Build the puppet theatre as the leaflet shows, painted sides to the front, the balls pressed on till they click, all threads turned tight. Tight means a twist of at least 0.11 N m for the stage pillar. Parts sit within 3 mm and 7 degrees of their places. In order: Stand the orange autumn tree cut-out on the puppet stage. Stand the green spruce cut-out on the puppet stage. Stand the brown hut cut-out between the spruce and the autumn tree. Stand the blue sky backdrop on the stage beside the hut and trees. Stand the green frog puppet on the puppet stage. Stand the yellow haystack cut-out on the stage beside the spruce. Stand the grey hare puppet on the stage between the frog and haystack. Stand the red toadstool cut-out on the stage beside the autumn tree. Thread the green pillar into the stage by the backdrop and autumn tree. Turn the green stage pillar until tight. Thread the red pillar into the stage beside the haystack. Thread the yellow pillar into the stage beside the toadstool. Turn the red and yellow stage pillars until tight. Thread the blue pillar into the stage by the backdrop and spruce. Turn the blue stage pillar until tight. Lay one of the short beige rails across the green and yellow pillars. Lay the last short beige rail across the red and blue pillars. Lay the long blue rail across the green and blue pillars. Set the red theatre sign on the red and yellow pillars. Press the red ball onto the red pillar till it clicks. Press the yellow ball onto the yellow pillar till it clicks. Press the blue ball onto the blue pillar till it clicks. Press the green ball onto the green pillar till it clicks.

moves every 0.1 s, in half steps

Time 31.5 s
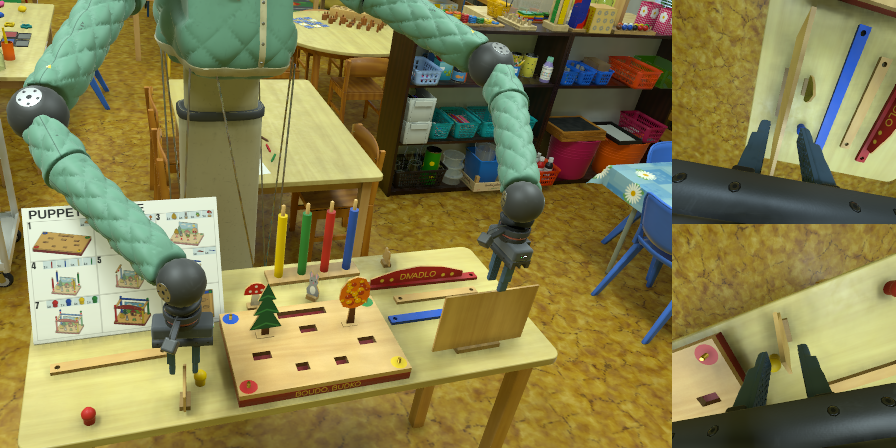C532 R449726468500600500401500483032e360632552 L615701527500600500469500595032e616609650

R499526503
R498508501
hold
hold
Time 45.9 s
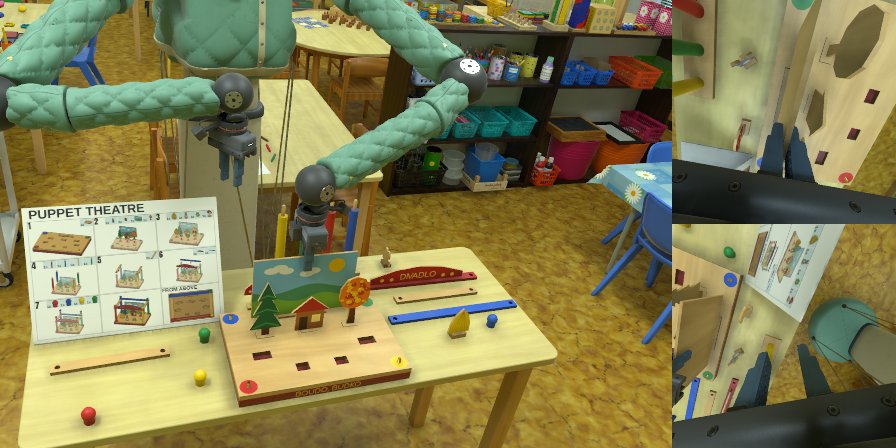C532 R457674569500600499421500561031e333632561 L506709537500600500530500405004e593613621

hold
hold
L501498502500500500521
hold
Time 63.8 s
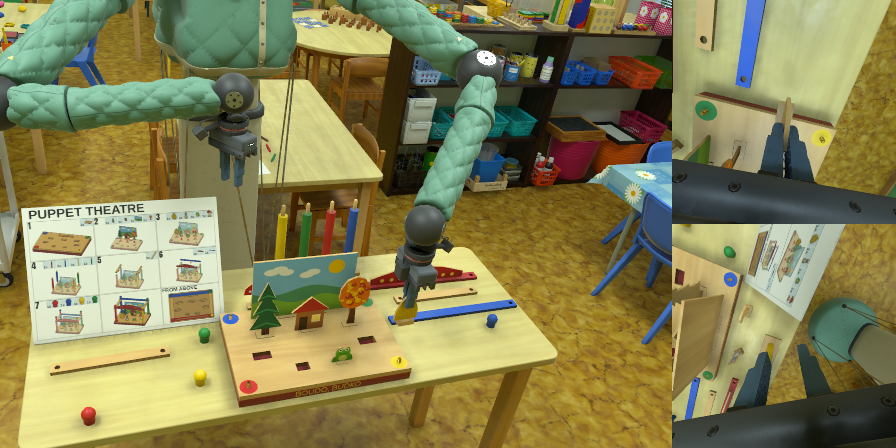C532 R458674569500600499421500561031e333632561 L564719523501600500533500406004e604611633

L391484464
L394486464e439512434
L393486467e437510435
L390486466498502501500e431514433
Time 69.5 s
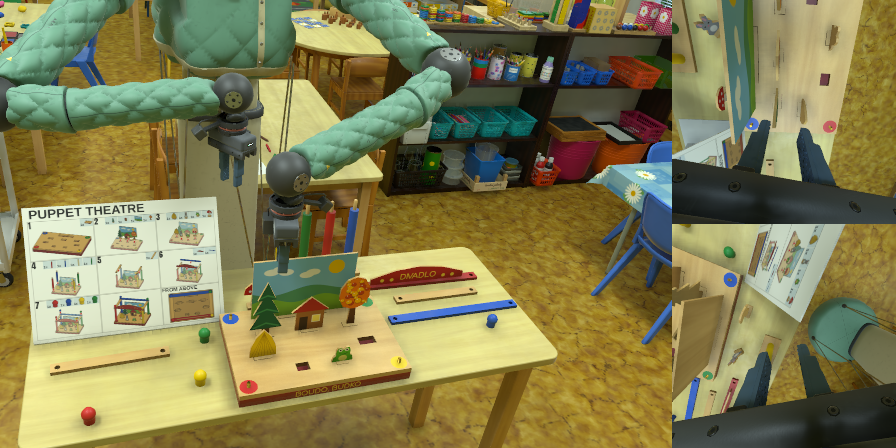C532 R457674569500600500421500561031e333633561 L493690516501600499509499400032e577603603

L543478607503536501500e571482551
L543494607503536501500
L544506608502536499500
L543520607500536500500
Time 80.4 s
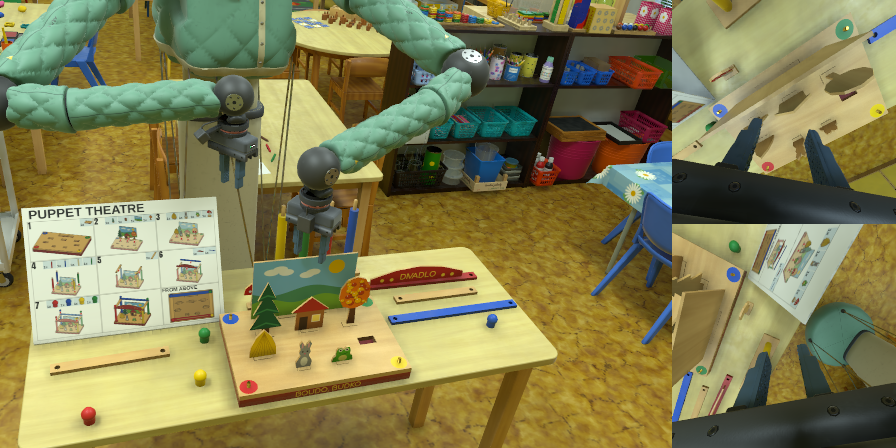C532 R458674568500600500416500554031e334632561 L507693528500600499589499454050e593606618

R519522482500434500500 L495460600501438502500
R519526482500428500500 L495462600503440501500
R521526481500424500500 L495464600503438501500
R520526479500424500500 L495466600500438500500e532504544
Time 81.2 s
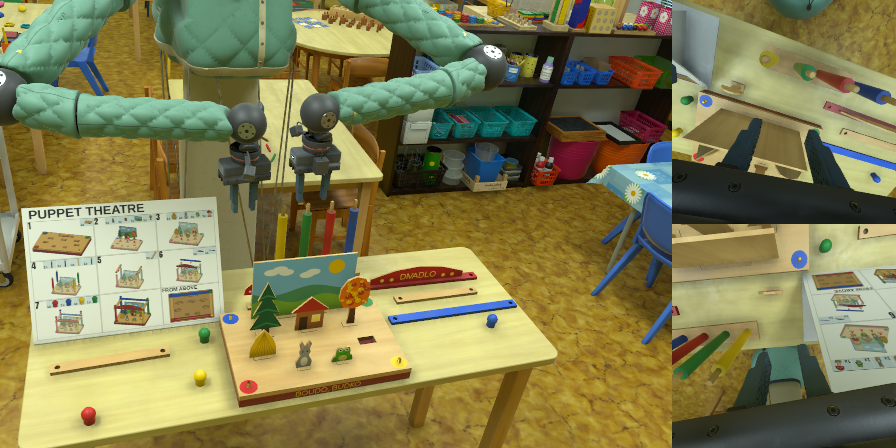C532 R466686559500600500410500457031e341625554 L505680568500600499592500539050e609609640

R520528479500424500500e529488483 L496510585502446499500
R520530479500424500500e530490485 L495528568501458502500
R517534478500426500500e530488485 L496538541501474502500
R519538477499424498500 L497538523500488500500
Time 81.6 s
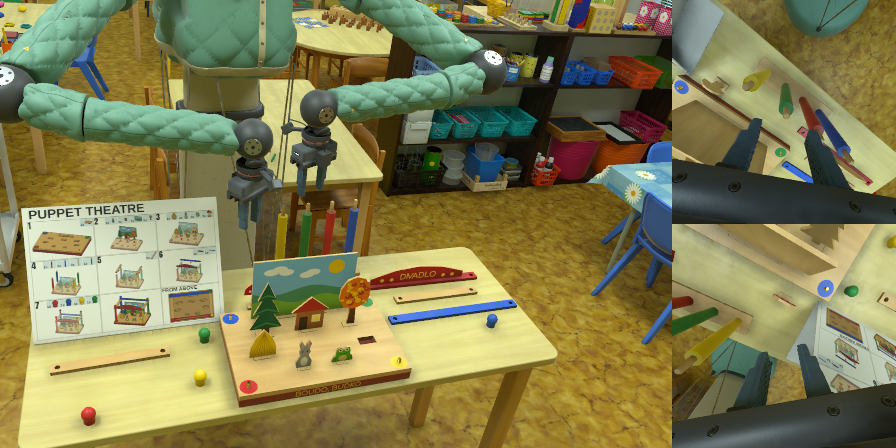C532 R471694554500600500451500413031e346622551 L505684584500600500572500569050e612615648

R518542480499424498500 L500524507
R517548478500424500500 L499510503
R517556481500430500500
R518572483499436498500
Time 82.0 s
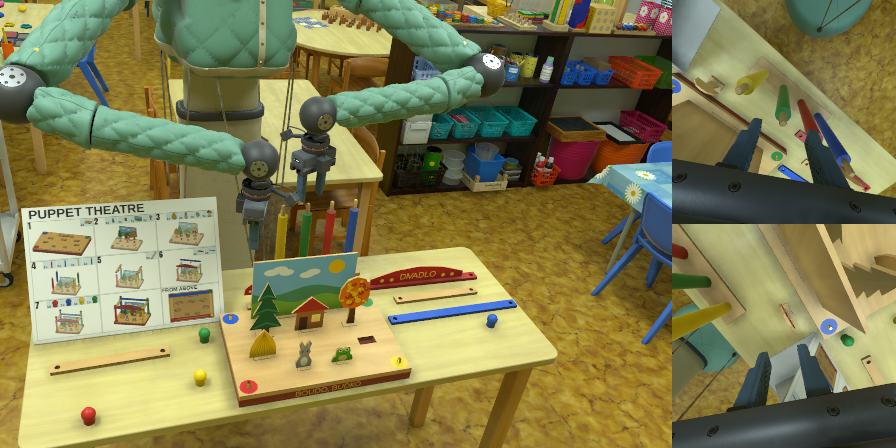C532 R475704549500600500502500400031e352622549 L505688585500600500571500570050e612616649

R512580489499450498500
R506578494500470500500
R501566497
R498550501
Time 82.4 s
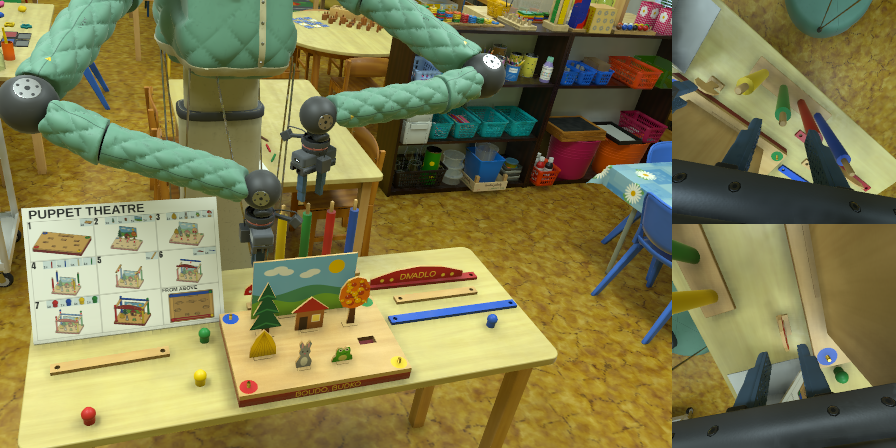C532 R477720547500600501526501404031e356627550 L505688585500600500571500570050e612616649

R499528503499500498500
R499512503
R498502501
hold
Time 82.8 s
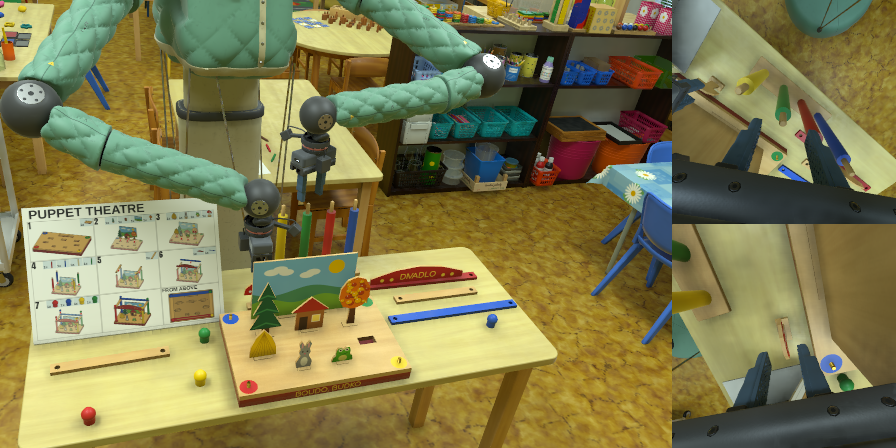C532 R477725547500600500526500404031e357629551 L505688585500600500571500570050e612616649

hold
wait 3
L496500500
hold
hold
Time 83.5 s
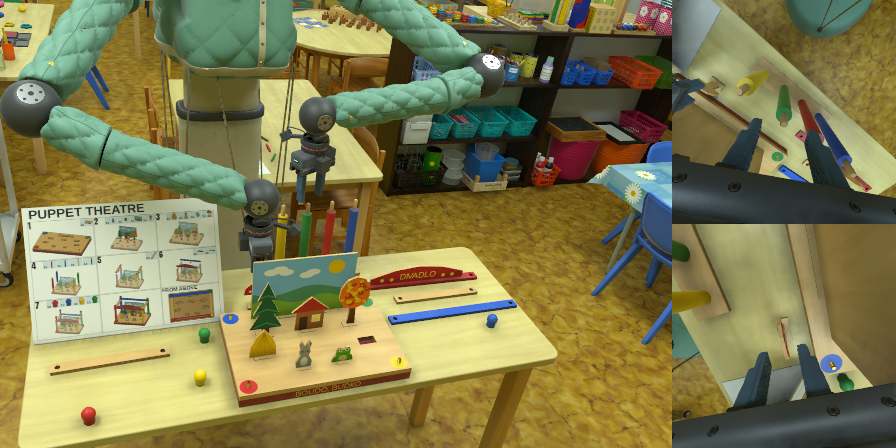C532 R477725547500600500526500404031e357629551 L505688585500600500571500570050e612617648

hold
R498518501
R499538503
R499554503e525522507
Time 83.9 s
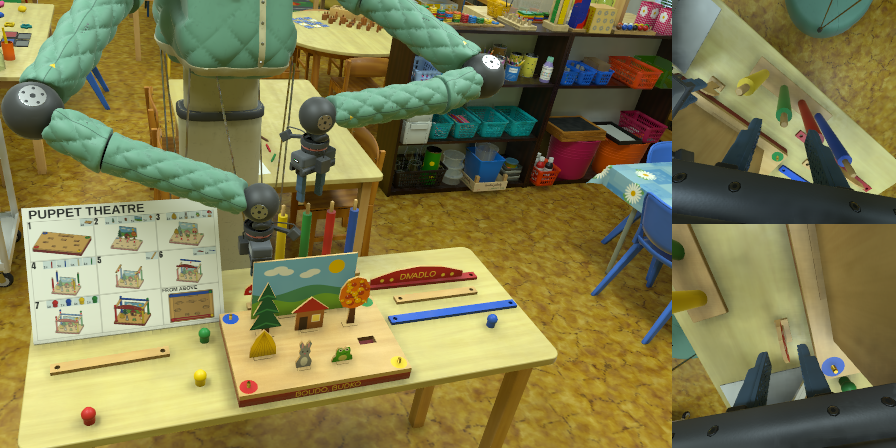C532 R477729547500600500526500404031e358631551 L505688585500600500571500570050e612617649

R498552501498500501500
R498540501
R499524503
hold
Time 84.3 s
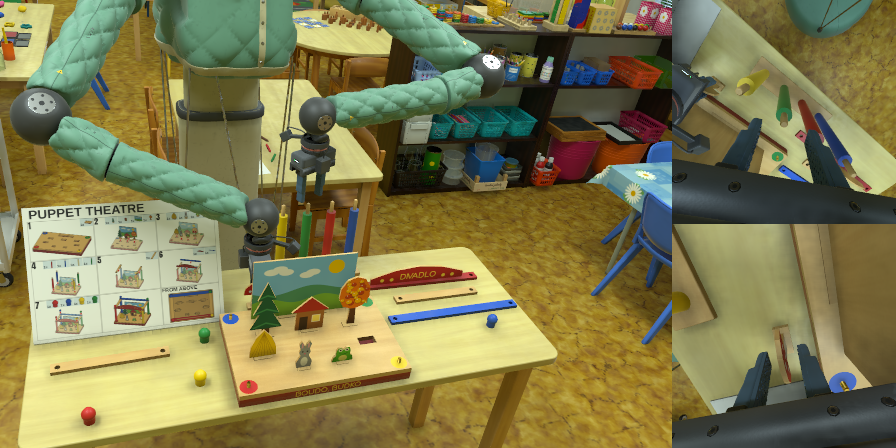C532 R477738547500600500526500404031e360634553 L505688585500600500571500570050e612617649

hold
R498498501
R498498501500500500468
hold
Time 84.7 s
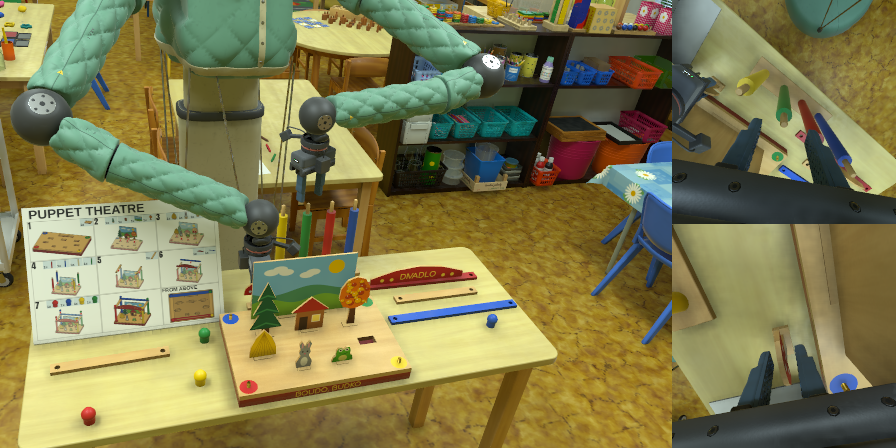C532 R477738547500600500526500404015e360634553 L505688585500600500571500570050e612617649

hold
hold
hold
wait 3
R498478501
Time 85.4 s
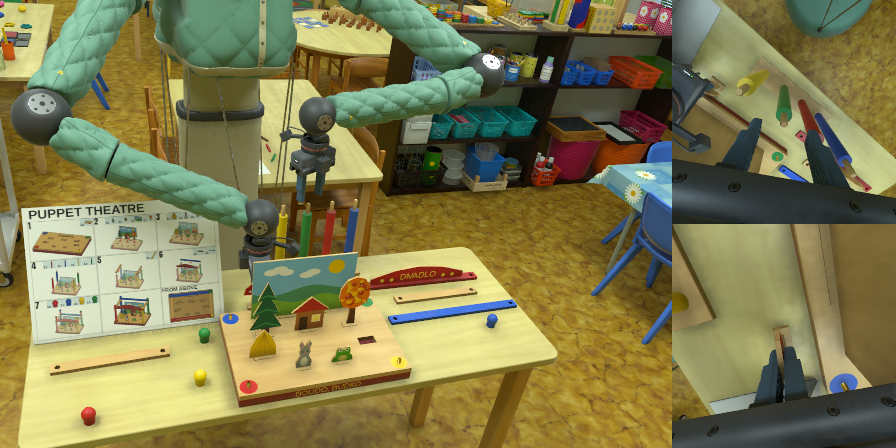C532 R477738547500600500526500404004e360634553 L505688585500600500571500570050e612617649

R498456501
R499424503
R499402503
R500386500
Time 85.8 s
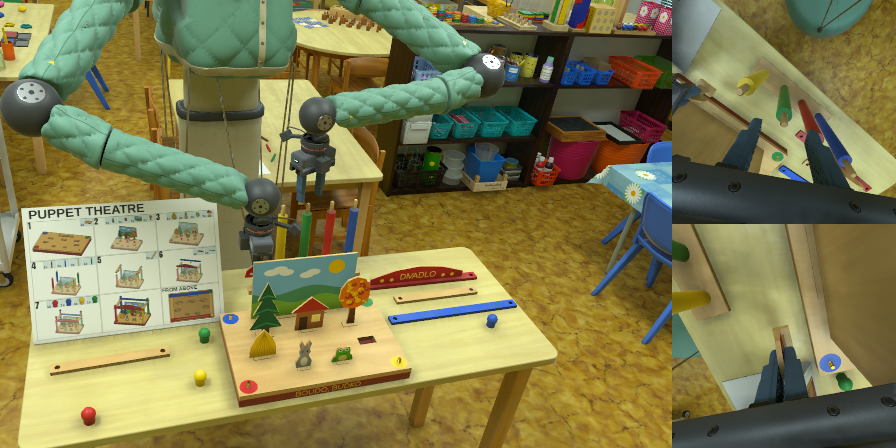C532 R477722547500600499526499404004e357628550 L505688585500600500571500570050e612617649

R503384501
R511380498
R518388494
R533390485e532454475
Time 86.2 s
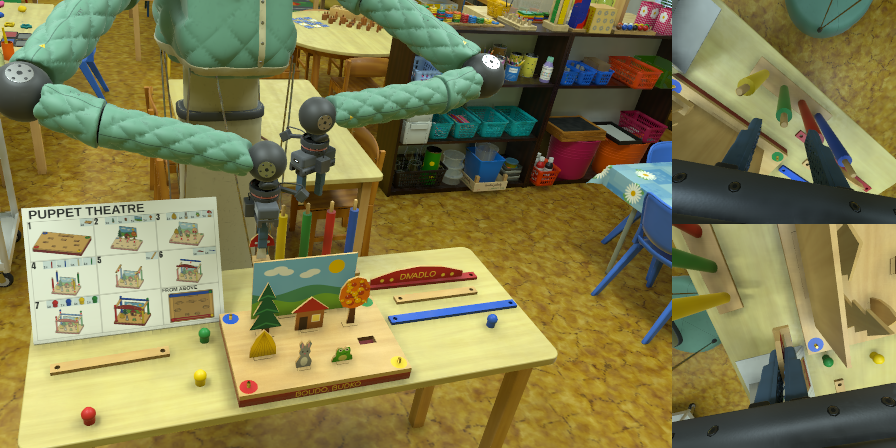C532 R479701546500600499526499404004e356618546 L505688585500600500571500570050e612617649

R549398481e549456474
R571414471500498500500e571466475
R588436465e589478478
R597466460500498500500
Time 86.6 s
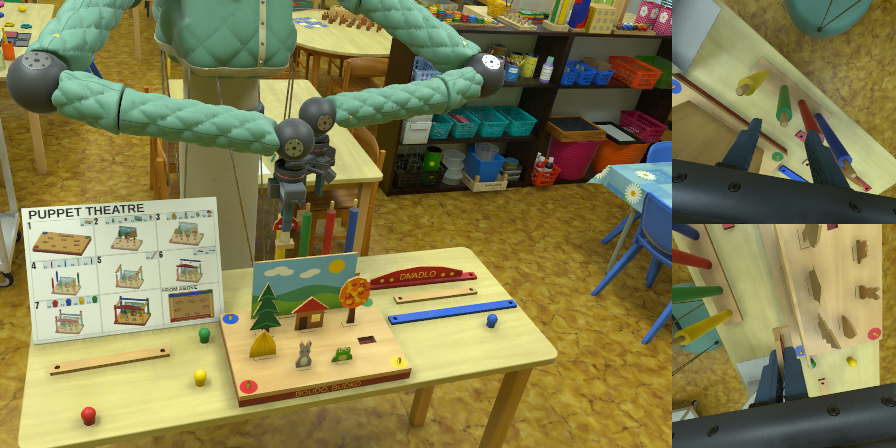C532 R495683539500600500527500404004e367610541 L505688585500600500571500570050e612617649

R604484456
R604504456
R604514456499498498500
R600520458
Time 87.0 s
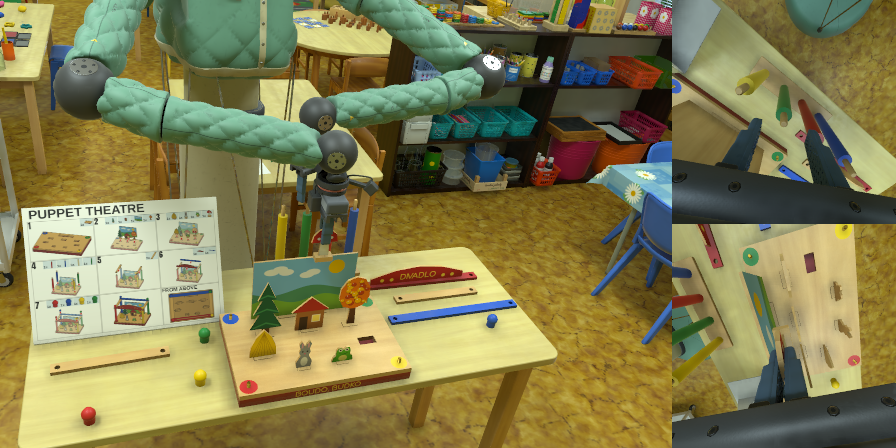C532 R517685529499600501528501404004e389611540 L505688585500600500571500570050e612617648

R598522457497498499500
R596528458
R590538460
R574562469
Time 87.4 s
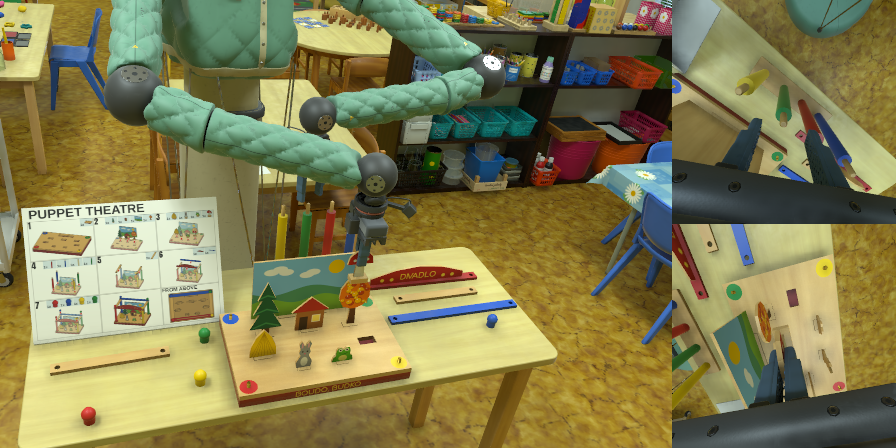C532 R537692520499600500529501404004e411613543 L505688585500600500571500570050e612617648

R558584476499498498500
R537604483
R521608488
R508600493497500499500
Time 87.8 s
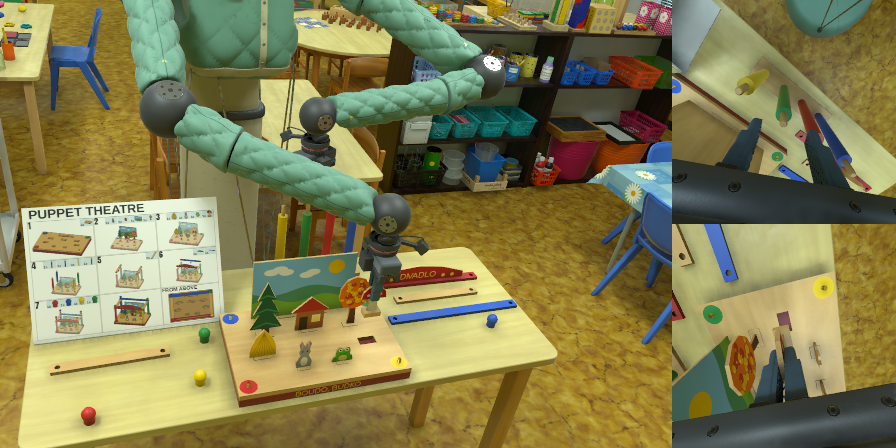C532 R545712517499600501530501405004e426621550 L505688585500600500571500570050e611617648

R502586499
R498568501
R497548502
R496524500
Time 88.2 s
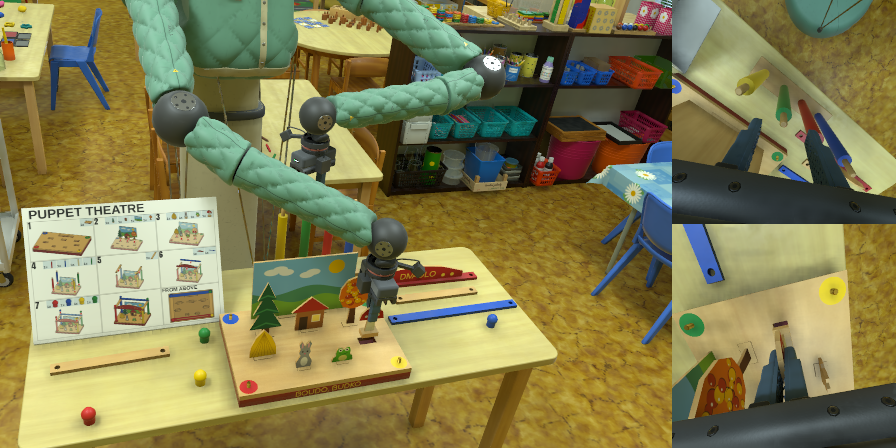C532 R545726516499600500530500405004e431628555 L505688585500600500571500570050e611617648

hold
hold
hold
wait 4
R498502504
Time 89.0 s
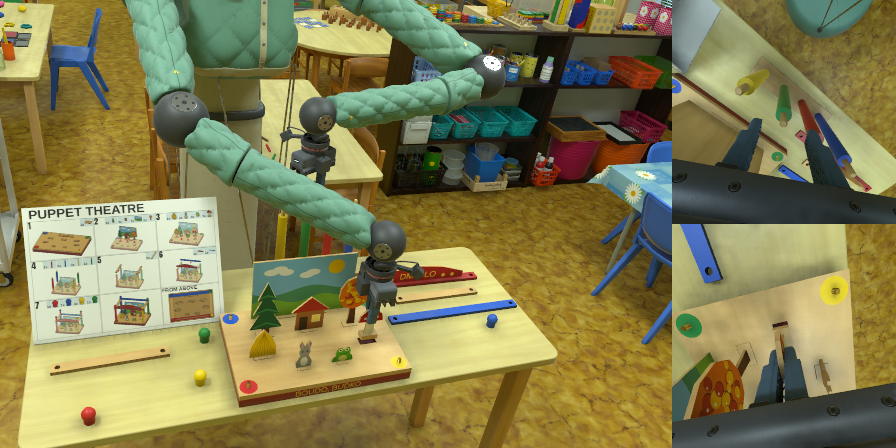C532 R545726516499600500530500405004e431629555 L505688585500600500571500570050e611617648

R498508504
R498512504
R497508502
R498508504
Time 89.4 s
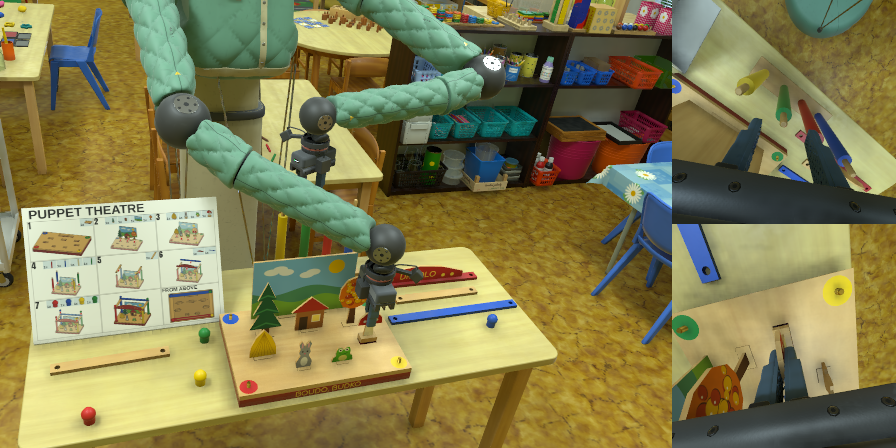C532 R545729517499600500530500405004e432630556 L505688585500600500571500570050e611617648

R498508501
R498512501
R497514502
hold
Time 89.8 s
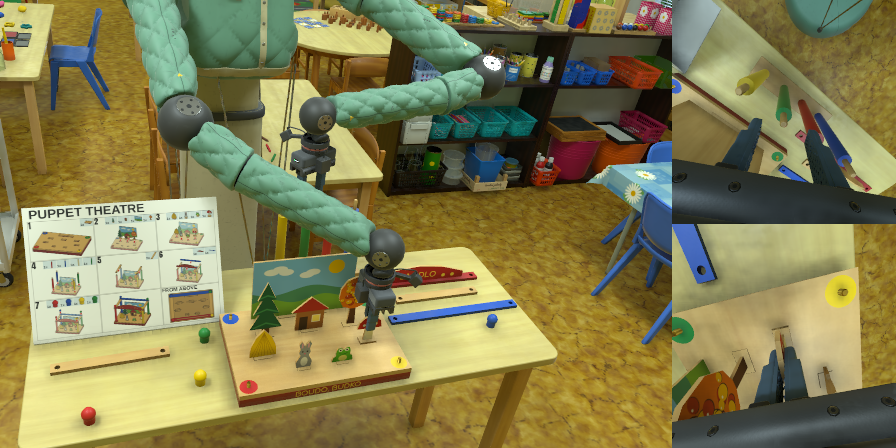C532 R545732517499600500530500405004e433631558 L505688585500600500571500570050e611617648

hold
R498496501
hold
R497496502500500500522
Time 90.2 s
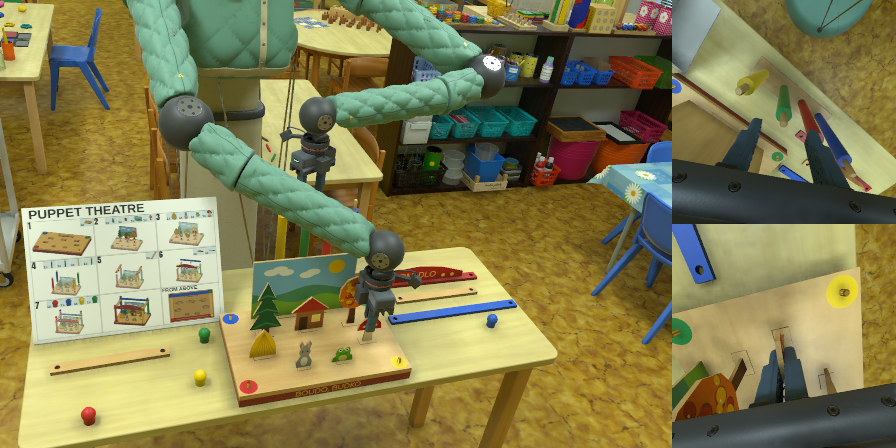C532 R545733517499600500530500405004e433631558 L505688585500600500571500570050e611617648

R497496502
hold
hold
R497494502 L497494502500498500500
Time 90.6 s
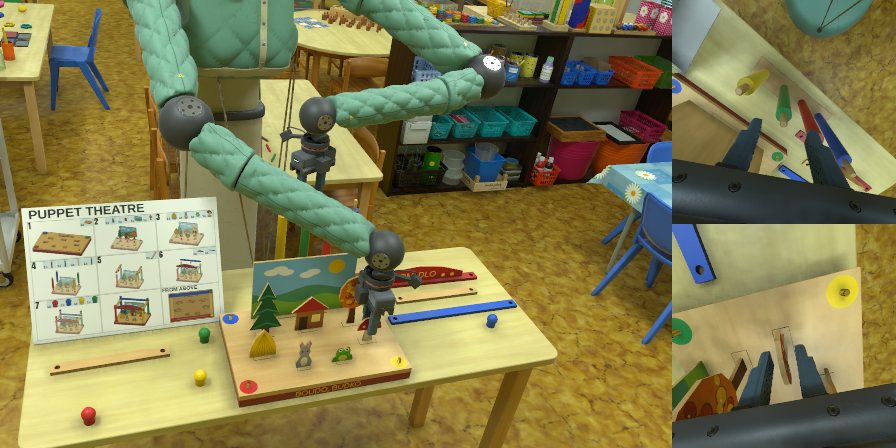C532 R545733517499600500530500405026e433631558 L505688585500600500571500570050e611617648

R497478502 L497484502500486500500
R497456502 L497472502500472500500
R495432496 L497462502502458499500
R489420488500502500524 L496460500500450500500e500498500
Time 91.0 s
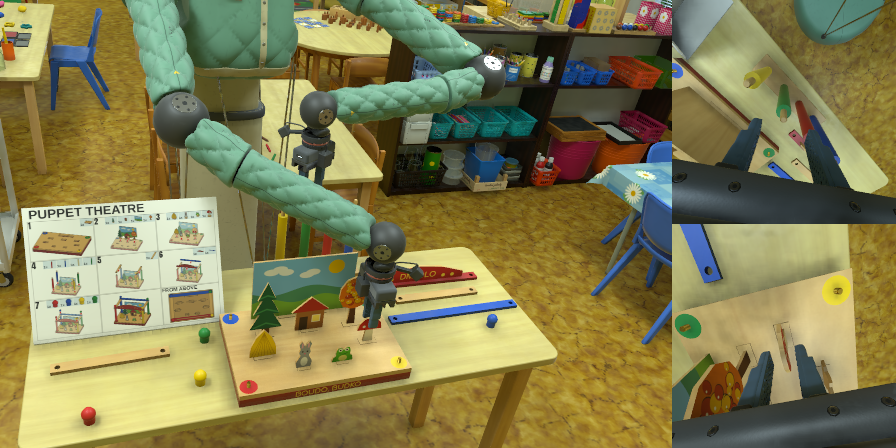C532 R545725517499600500530500405026e430628555 L505683585500600500558500582050e612617649

R473424465500504500500 L496484500500456500500
R456434440500506500500 L498510501500466500500
R444454419502508499500 L497532502500482500500
R438466409502510499500 L498536501500492500500
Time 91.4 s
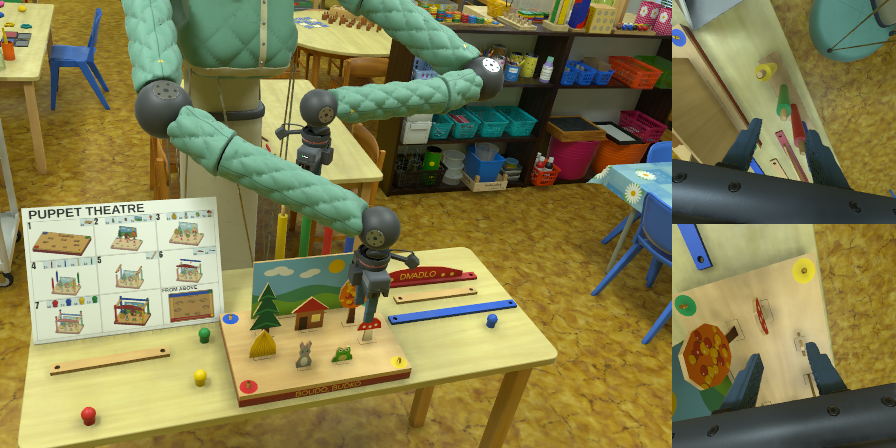C532 R537712506499600500526500403050e423621549 L505684585500600500536500593050e611619650

R434476406500510500500 L498524501
R437478412499510498500 L498510504
R443484422500508500500
R452486433500506500500 L497498502
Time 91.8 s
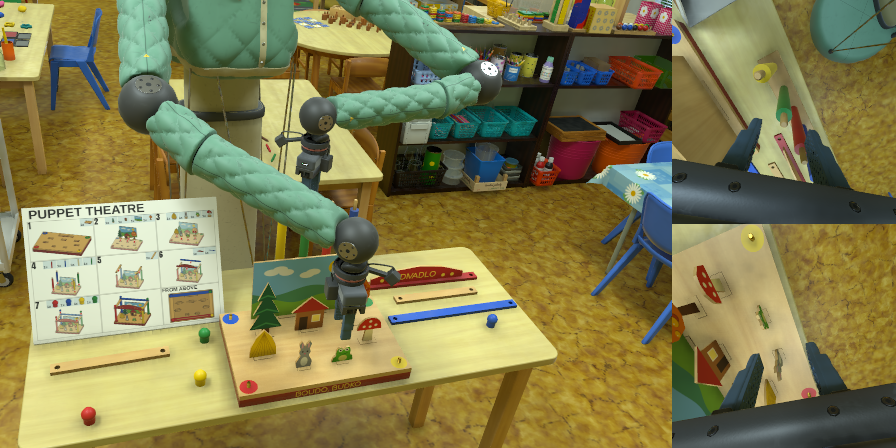C532 R525709487500600500519500402050e417618546 L505688585500600500535500594050e611621651

R467488455500504500500
R475490468499504498500
R487492485
hold
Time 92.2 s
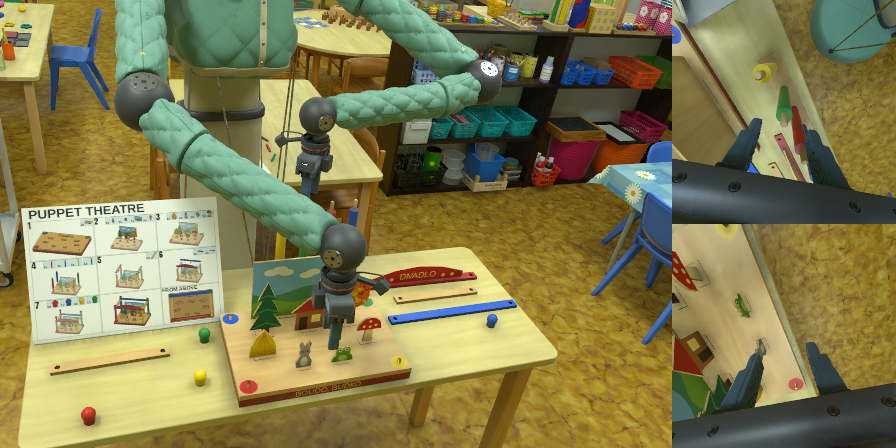C532 R519708479500600500517500401050e415616545 L505688585500600500535500594050e611621651

hold
hold
hold
L497518502
L497542502499500498500
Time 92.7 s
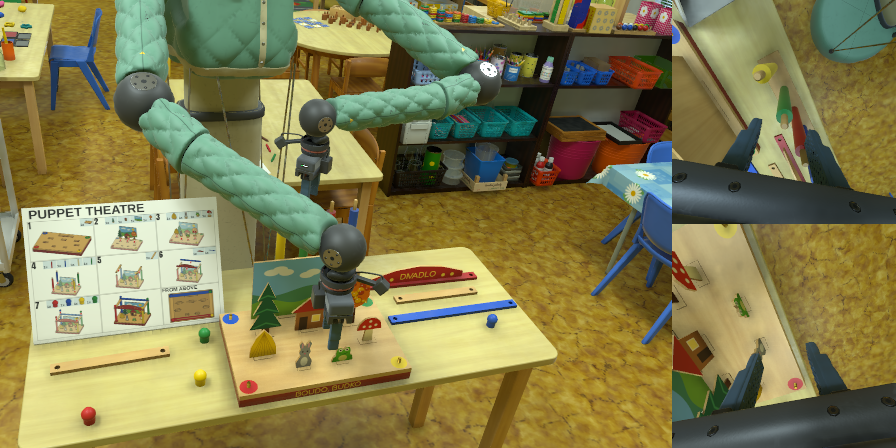C532 R519707479500600500517500401050e415616545 L505691585500600500535500594050e611622651

L498562504e488524500
L498570501e487526501
L498568501e487526501
L498556501
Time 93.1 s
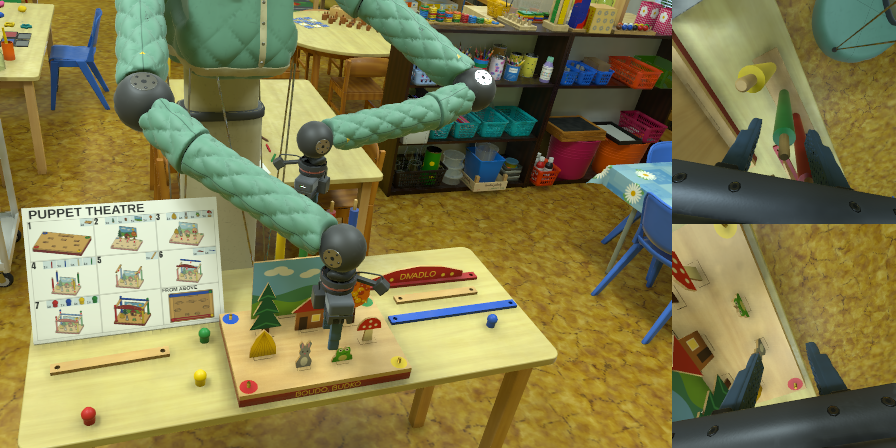C532 R520707479500600500517500401050e415616545 L505704585500600500535500594050e609627652

L497540502
L497522502
L498508501
L498500501
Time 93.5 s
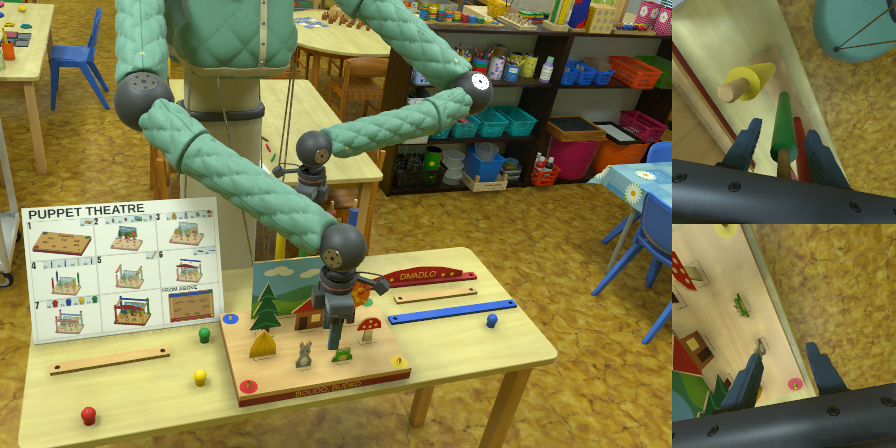C532 R520707479500600500517500401050e415616545 L505709585500600500535500594050e607630653

hold
L497496502500500500460
L498496501500500500460
L498498501500500500460
L498498501500500500462
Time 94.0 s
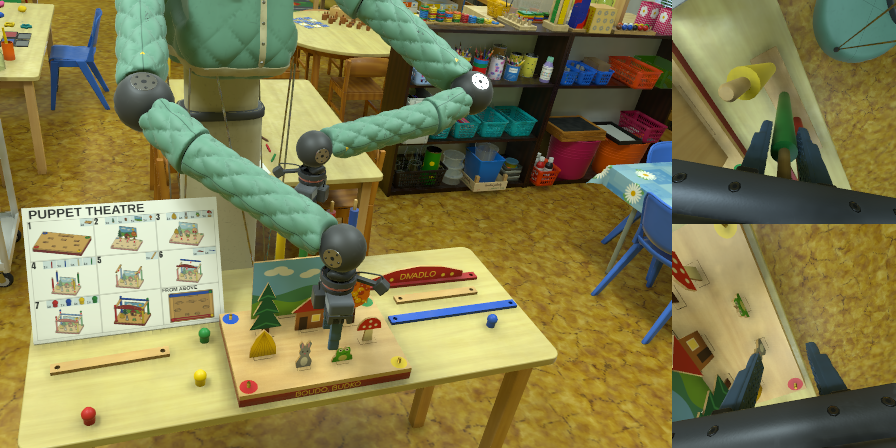C532 R520707479500600500517500401050e415616545 L505709585500600500535500594023e608630653

hold
L497498502
hold
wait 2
L497480502
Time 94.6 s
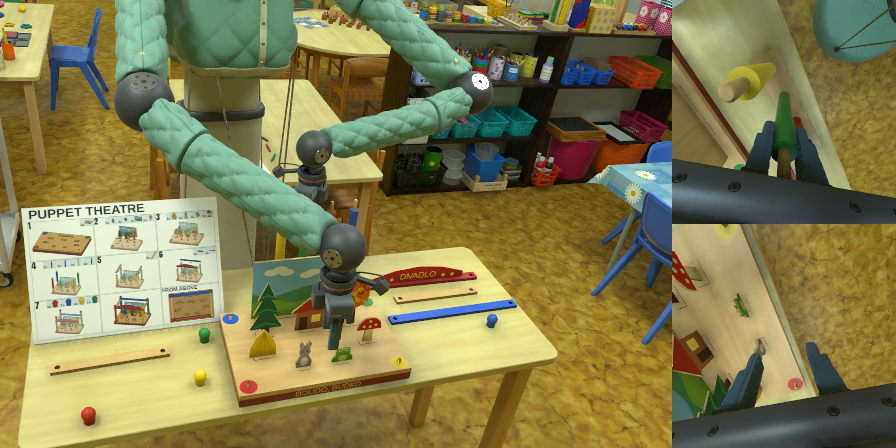C532 R520707479500600500517500401050e415616545 L505709585500600500535500594023e607630653

L498458501500498500500
L504436495500496500500e510472490
L515426489500492500500e513464490
L538428469500480500500e518462499
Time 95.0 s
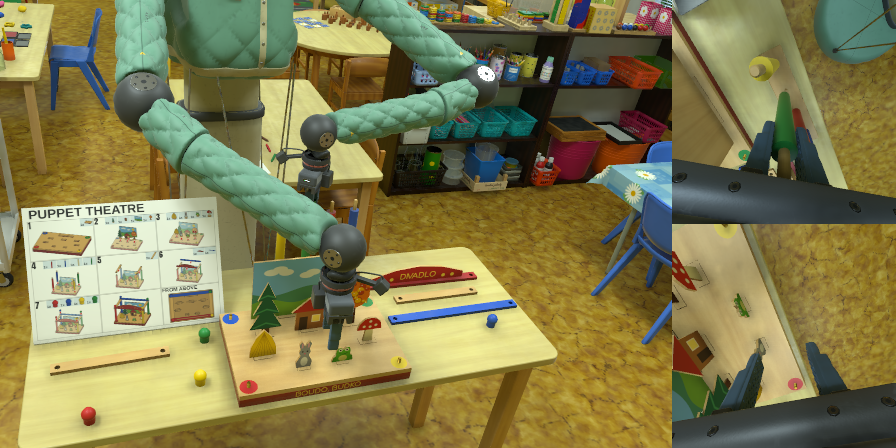C532 R520707479500600500517500401050e415617545 L507696583500600500531500595023e610625652

L561442453502466499500
L579456441502458499500
L582468439499458498500
L585478435499456498500e511482507
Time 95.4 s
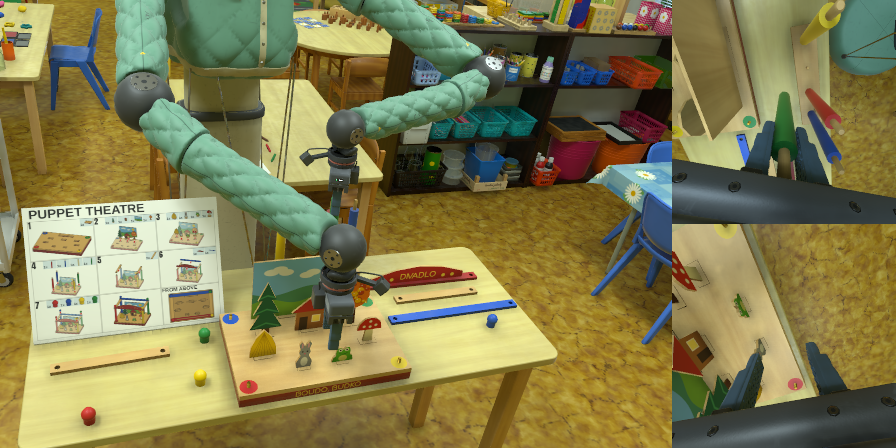C532 R520708479500600500517500401050e415616545 L523688570500600500502500600023e614619655

L586484434499454498500e508484502
L583492436499454498500e502494499
L581502437499456498500e498502497
L568520447500464500500e493510492
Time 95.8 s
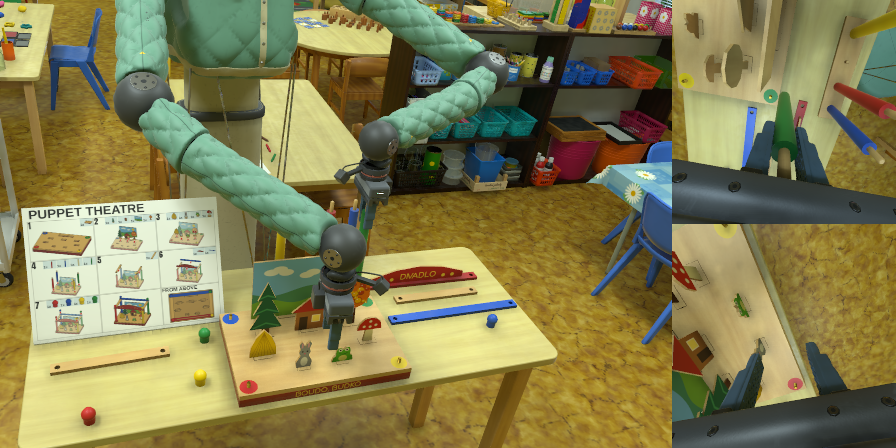C532 R519707479500600500517500401050e415616545 L541688556500600500471500596023e616617657

L551534461500472500500e490516490
L529540479499484498500
L511534491
L498520501
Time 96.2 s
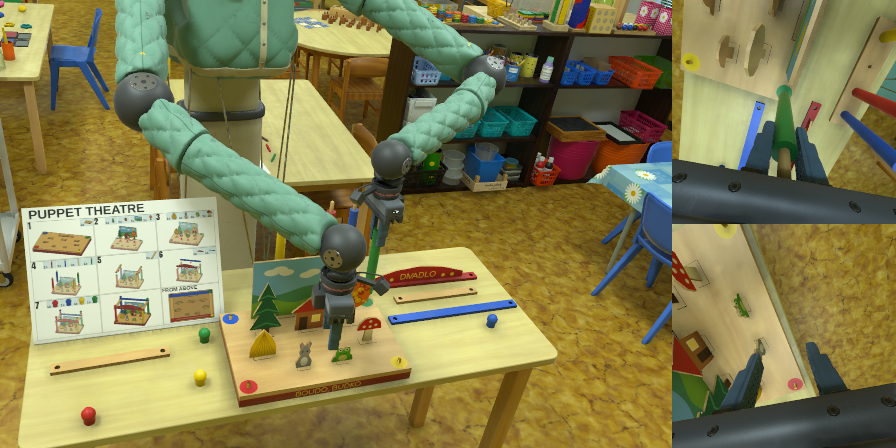C532 R520708479500600500517500401050e415616545 L547696552501600501461500592023e615619657

L497508502
hold
hold
hold
L496502500
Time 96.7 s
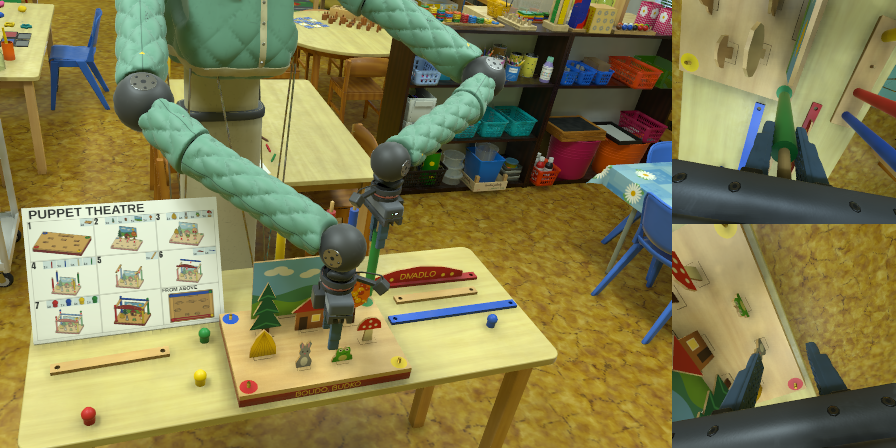C532 R520707479500600500517500401050e415616545 L547697552501600500461500592023e614620657

L493508500
L494510501
L497508502
L498504501
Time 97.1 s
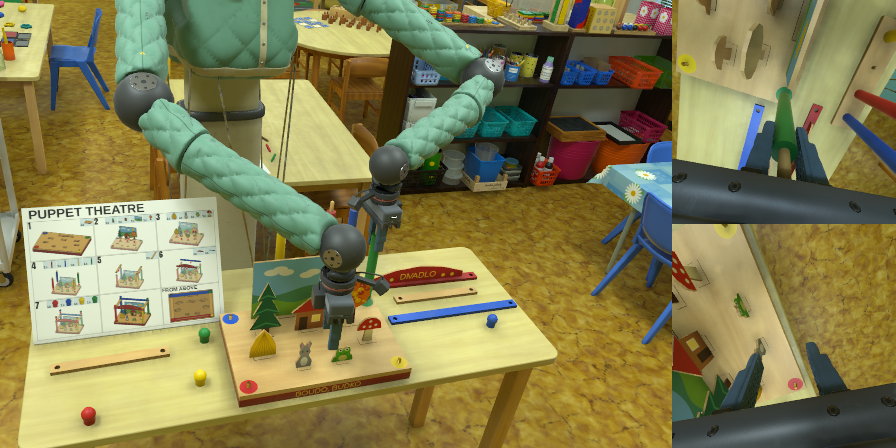C532 R520708479500600500517500401050e415616545 L546699552501600500461500592023e614621656

L498502501
L498504501
L497508502
L497508502
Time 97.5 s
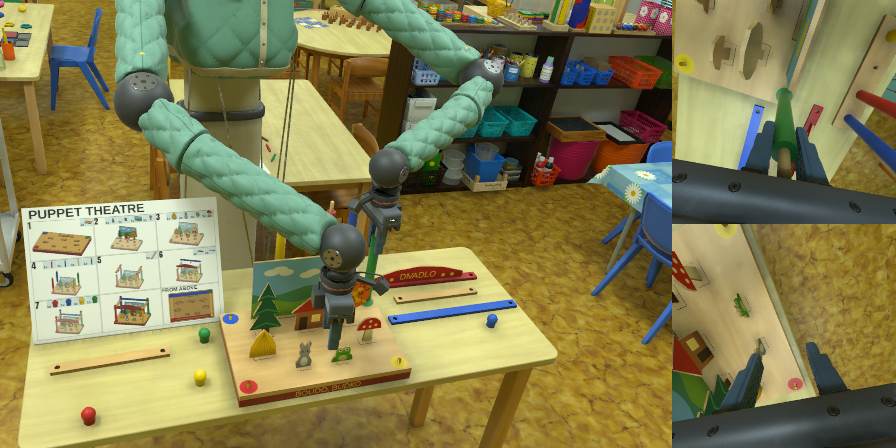C532 R520707479500600500517500401050e415616545 L546701552501600500462500592023e613622656

L498506501
hold
hold
hold
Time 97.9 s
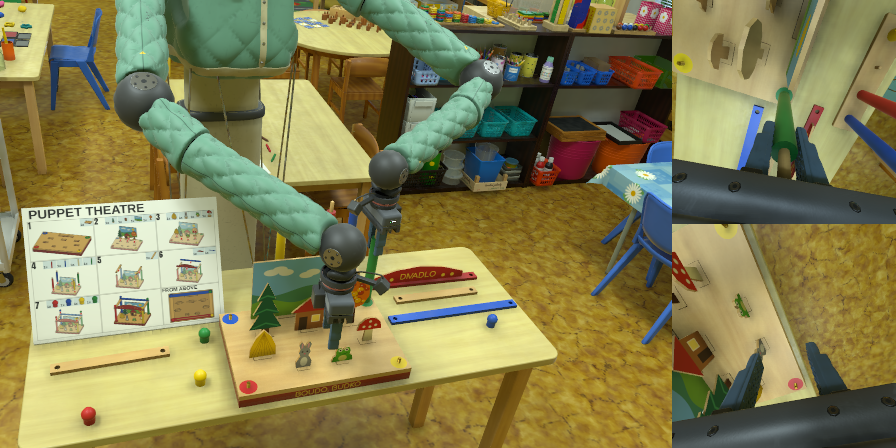C532 R520707479500600500517500401050e415616545 L546702552501600500461500592023e613622656

L497500499498542501500e495492484
L497500499500586500500
L496500500500606500500
L496500500500610500500e499480478
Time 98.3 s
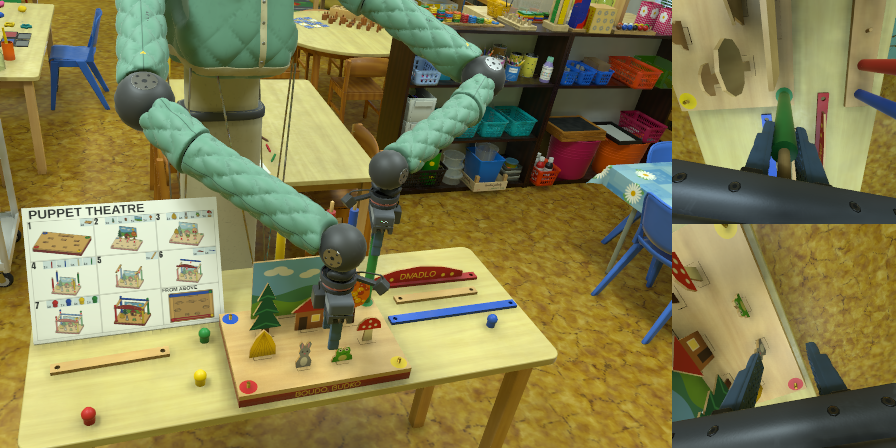C532 R520707479500600500517500401050e415616545 L546702552501600500507500600023e614619655

L496500500500610500500
R497496502 L496500500500612500500e498478476
L497500502500610500500
L497500502500612500500
